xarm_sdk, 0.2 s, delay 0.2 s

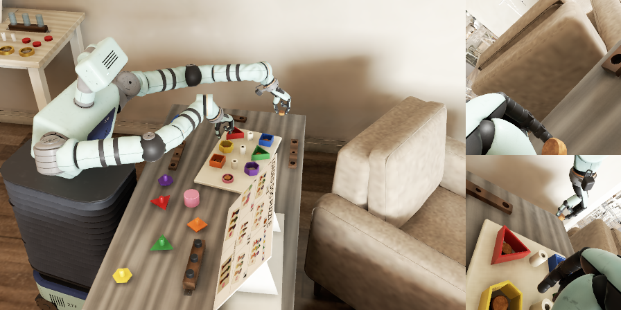R 525 263 103, 0 0 -100, 55 84 0, 22, tips 13 15 104, 13 64 105, 6 37 62. L 680 546 62, 0 0 -100, -98 -19 0, 11, tips 13 -22 104, 14 -54 106, 6 -37 57. Base. Camera 1057 -1238 1260, -25 74 -62, 95 32 1
right.set_servo_cartesian([525.3, 262.9, 103.2, 179.8, 0.1, 146.7])
right.set_gripper_position(237)
right.move_thumb(12.8, 15.2, 104.2)
right.move_index(13.1, 63.9, 105.4)
right.move_middle(5.6, 36.6, 62.2)
left.set_servo_cartesian([679.5, 546.3, 62.4, -179.8, -0.1, -78.9])
left.set_gripper_position(113)
left.move_thumb(13.0, -22.1, 104.4)
left.move_index(13.5, -54.2, 105.8)
left.move_middle(5.5, -36.6, 57.2)
base.move(0.0, 0.0, 0.0)

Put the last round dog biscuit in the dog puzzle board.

right.set_servo_cartesian([528.9, 158.7, 127.6, 180.0, -0.3, 147.5])
right.set_gripper_position(235)
right.move_thumb(12.3, 15.2, 104.2)
right.move_index(12.7, 64.5, 105.3)
right.move_middle(5.6, 36.8, 62.3)
left.set_servo_cartesian([674.4, 452.1, 94.6, -179.8, -0.2, -79.9])
left.set_gripper_position(0)
left.move_thumb(14.0, -34.0, 101.4)
left.move_index(14.9, -42.5, 102.5)
left.move_middle(5.5, -36.6, 54.4)
